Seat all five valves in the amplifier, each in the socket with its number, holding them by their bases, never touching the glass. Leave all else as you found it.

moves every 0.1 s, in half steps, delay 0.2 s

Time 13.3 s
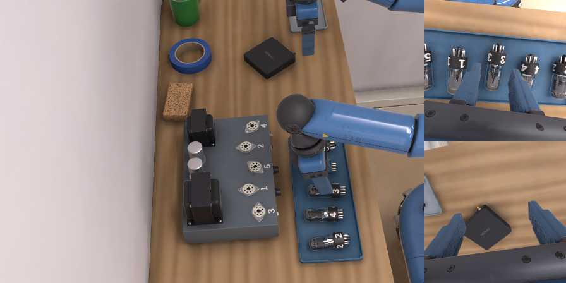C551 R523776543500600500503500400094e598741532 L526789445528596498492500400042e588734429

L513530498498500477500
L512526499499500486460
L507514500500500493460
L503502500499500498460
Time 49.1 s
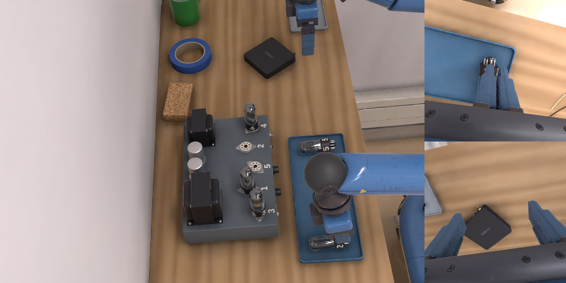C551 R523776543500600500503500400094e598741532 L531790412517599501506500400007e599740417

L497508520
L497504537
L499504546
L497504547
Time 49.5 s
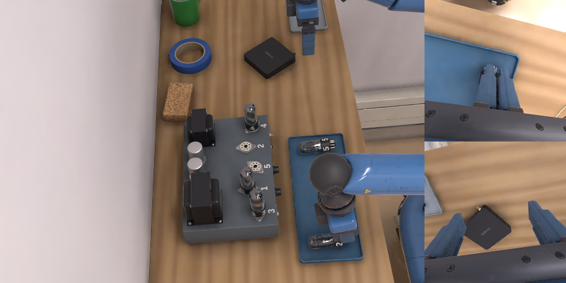C551 R523776543500600500503500400094e598741532 L532793415517599501506500400007e602741418

L497504547
L497506544
L499508533
L501506519
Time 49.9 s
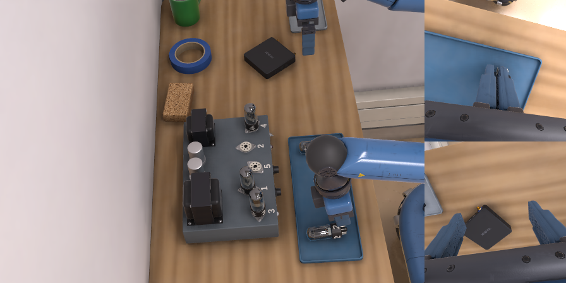C551 R523776543500600500503500400094e598741532 L532793425517599501506500400007e601741421

L501498509
L498486501502500499535
L491478494502498496500
L482478489501498494500
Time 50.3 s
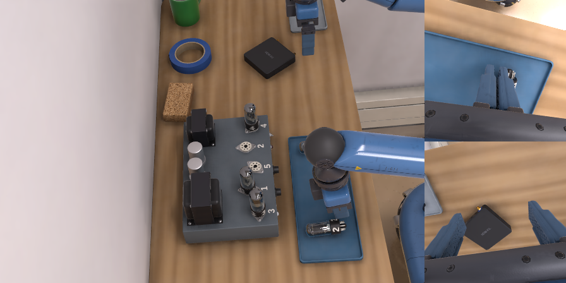C551 R523776543500600500503500400094e598741532 L532793428517598501506500400007e601741422

L474484484501500494500
L470492480501502494500
L470496480500500493500
L471496481501500492500
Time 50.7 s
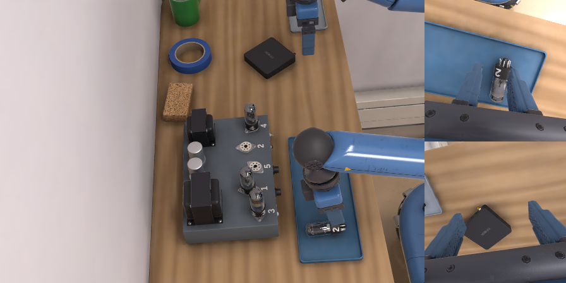C551 R523776543500600500503500400094e598741532 L527789425521598502507501400042e595738421

L483496487501500494500
hold
hold
hold
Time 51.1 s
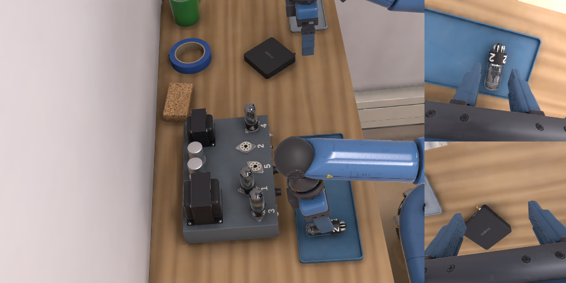C551 R522776543500600500503500400094e598741532 L522788422526597503507501400042e587734420

hold
L508514501500502493500
L516526501500502483500
L517532500501502474500
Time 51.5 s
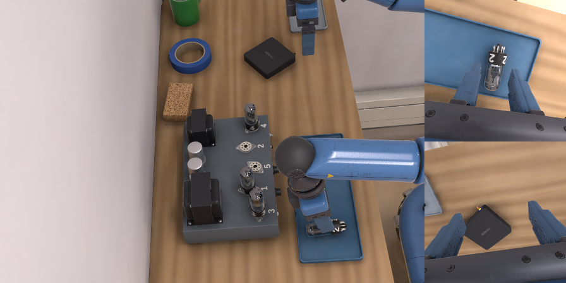C551 R523776543500600500503500400094e598741532 L523788422526596502507501400042e587734420

L516534501502500472500
L513530501501500477500
L510524500502500486460
L507514500503500493460
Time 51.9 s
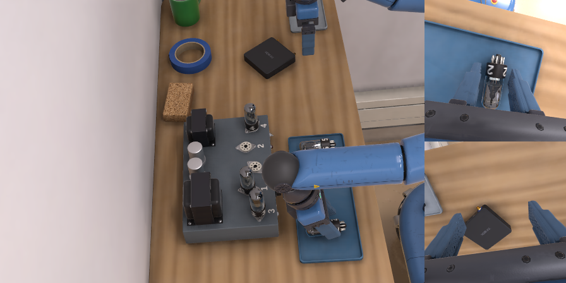C551 R523776543500600500503500400094e598741532 L526796422544590503506500400042e580730420

L504504499499500498460
hold
L501498502500500500490
L498498501500500500490
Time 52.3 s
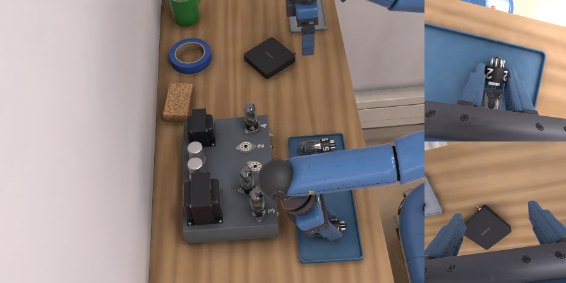C551 R523776543500600500503500400094e598741532 L528799422548587503506500400031e577727420

L497496500500500503490
L497484500499500516500
L499470498498500528500
L500460500497498534500
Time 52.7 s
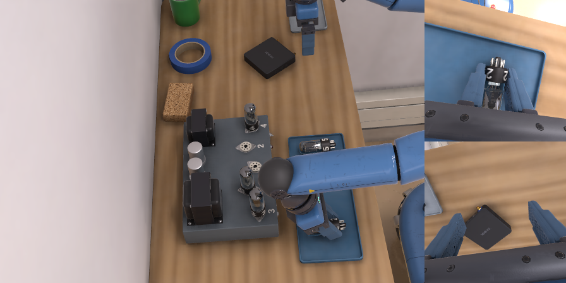C551 R522776543500600500503500400094e598741532 L527798422546589503506500400030e577728420

L497452500497498537500
L494450499495498538500
L493454500496498535500
L494468499498498521500
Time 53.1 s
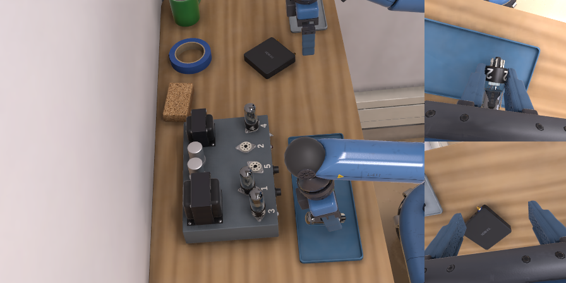C551 R523776543500600500503500400094e598741532 L527789422521598501507500400030e592737420

L497486500499498508500
hold
hold
L489488518498500521500
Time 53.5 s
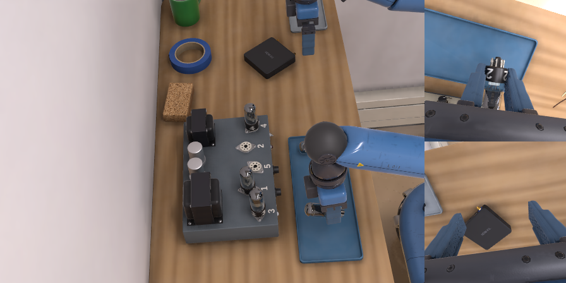C551 R523776543500600500503500400094e598741532 L526783422508600499508499400030e599740421

L475474540496498542500
L462470567495496548500
L448472592495498548500
L439478604496498545500
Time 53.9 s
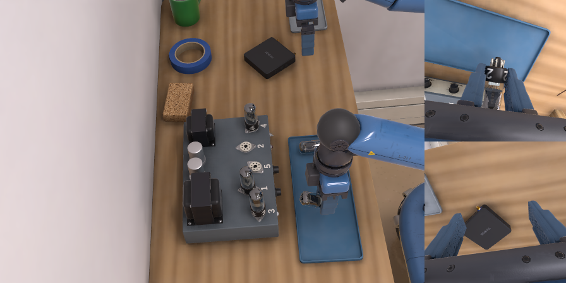C551 R522776543500600500503500400094e598741532 L522780428488599497510498400030e605742422

L436482609496498542500
L432486607498498541500
L427486600498498541500
L419488589497498544500
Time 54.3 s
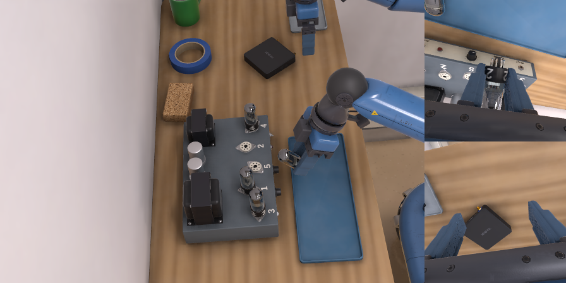C551 R523776543500600500503500400094e598741532 L508775451456590493512498401030e607742428

L412490576496498545500
L409494551496500542500
L414498528497500540500
L445500510498500524500
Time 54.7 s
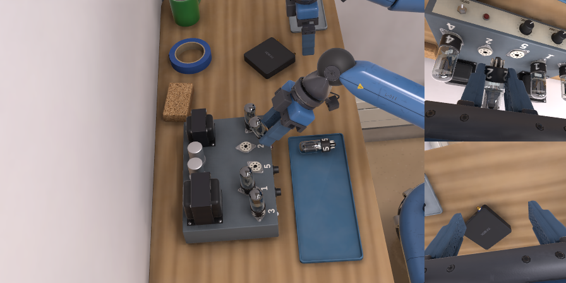C551 R523776543500600500503500400094e598741532 L490773469430571490514500401030e602739436

hold
hold
hold
hold
